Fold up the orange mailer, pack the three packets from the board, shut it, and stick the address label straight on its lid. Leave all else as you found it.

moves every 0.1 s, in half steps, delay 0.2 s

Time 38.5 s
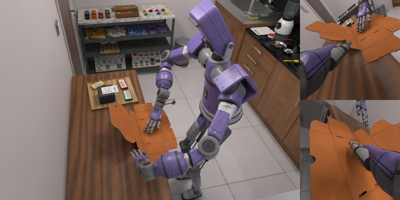C542 R514798517496600493452492412023t556604574i526643598m505641614r482642600e536727612 L494786426496599511536511408031t555396574i527356596m504346601r483355597e569717411

R514492515498500500500i500500499m500515486r500501499 L520488502
Rm500512488
Ri501500500
hold
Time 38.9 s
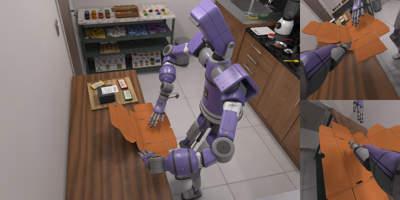C542 R519793524495599491454490412026t556604574i526644597m504648608r483645598e540722620 L505779423500600500537500407030t555396574i527357597m504346601r483355597e580711404

R502500502i500500501
hold
hold
Ri500501498
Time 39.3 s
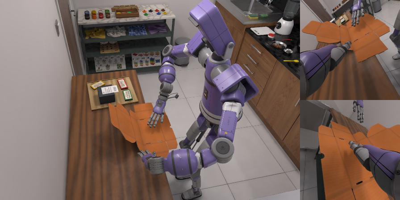C542 R519793524495600492454490412029t556604574i527644597m504653602r483645597e540722620 L504779423501600500537500407030t555396574i527357597m504346601r483355597e579711404

hold
hold
Ri500501498 Lt503502501i499502502
Ri500501498 Lt519518511i498509510m500506505r500502502
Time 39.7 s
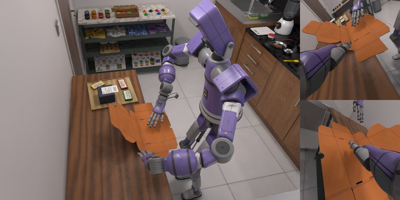C542 R519793524495600492454490412029t556604574i527643598m504653602r483645597e540722620 L504779423501600500537500407030t555396574i527357597m504346601r483355597e579711404

Ri500502497 Lt522547529i496521519m500521516r501511511
Ri500502497 Lt500575544i495530523m500537521r503525519
Lt457590540i496528517m500538515r504531520
Lt442572521i498518509m500523507r503520511
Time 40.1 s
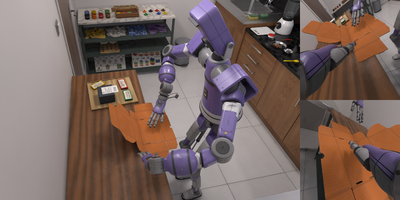C542 R519793524495600492454490412028t556604574i526641600m504653602r483645597e540722620 L504779423501600500537500407039t572413586i525366607m504353610r483358601e579711404

Lt458541505m500512502r502515506
Lt482519497
Lt494508498
Lt494504499i500497499 B496500499
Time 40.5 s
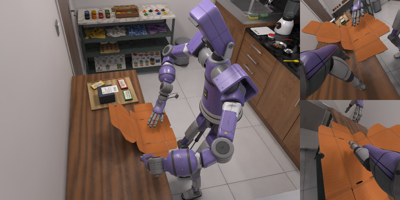C542 R519793524495600492454490412028t556604574i526641600m504653602r483645597e540722620 L504779423501600500537500407096t524505625i521397625m505391625r487388620e579711404

B484499498
B469497497
B461497496
L509494504t499500500 B465497496
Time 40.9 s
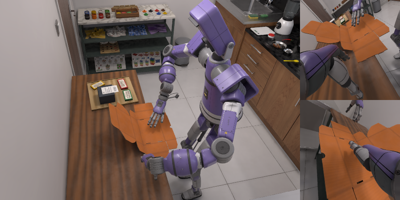C542 R520793525496600492453491412028t556604574i526641600m504653602r482645597e542722621 L505780423501600500537500407096t516512623i521396625m505393625r487393622e581711405

B479498497
hold
hold
hold
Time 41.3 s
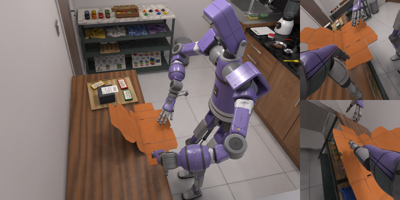C542 R536793530495599491453490413028t556604574i526641600m504653602r483645597e557722626 L520778429500600500536500407096t515513623i521396625m505393625r487393622e593711409

hold
hold
hold
hold
